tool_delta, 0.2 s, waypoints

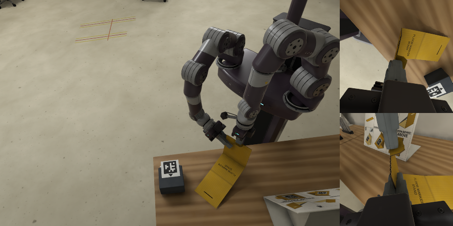R 215 918 578, 67 34 -65, -68 -6 -73, 5. L 242 847 551, 0 100 0, -67 0 -75, 0. Base. Camera 1075, -6 75 66, 100 9 0

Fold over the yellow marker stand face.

R501499500501500499495 L500501503499500500500 B500500500
